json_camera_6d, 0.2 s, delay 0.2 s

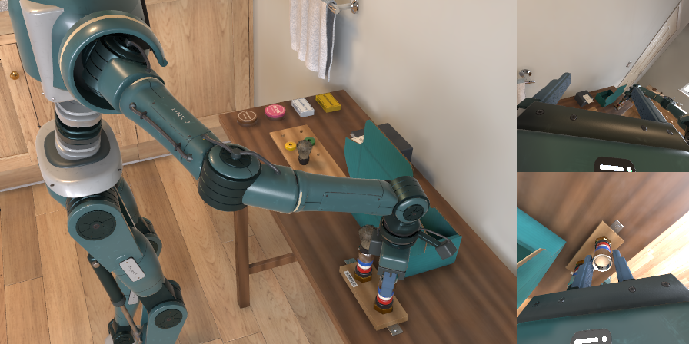R 243 205 1137, -1 77 64, -28 61 -74, 35. L -104 -581 1427, 89 34 -32, -43 37 -82, 110. Base. Camera 962, -1 -78 -63
{"right": {"position": [0.243, 0.205, 1.137], "rotation": [0.960, 0.184, -0.209, -0.278, 0.612, -0.740], "gripper": 0.035}, "left": {"position": [-0.104, -0.581, 1.427], "rotation": [0.163, -0.867, -0.471, -0.434, 0.365, -0.824], "gripper": 0.110}, "base": [0.000, 0.000, 0.000]}

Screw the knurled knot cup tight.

{"right": {"position": [0.242, 0.205, 1.137], "rotation": [0.881, -0.299, 0.365, 0.472, 0.567, -0.675], "gripper": 0.046}, "left": {"position": [-0.104, -0.581, 1.427], "rotation": [0.163, -0.867, -0.471, -0.434, 0.365, -0.824], "gripper": 0.110}, "base": [0.000, 0.000, 0.000]}
